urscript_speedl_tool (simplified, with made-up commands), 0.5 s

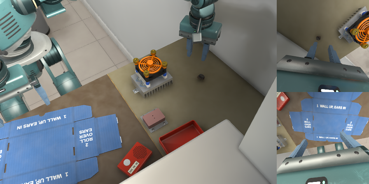R -342 471 330, 0 100 0, -87 0 -49, 110. L 132 550 566, -1 100 -1, -87 0 50, 38. Base. Camera 1459, -8 79 61, 99 10 0

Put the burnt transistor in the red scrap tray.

right: speedl(in_tool([0.000, 0.000, 0.000, 0.00, 0.00, 0.00]), a=5)
right: rq_move(0)
left: speedl(in_tool([-0.018, -0.032, 0.135, 0.00, 0.01, 0.92]), a=5)
left: rq_move(168)
set_base([0.000, 0.000, 0.000])
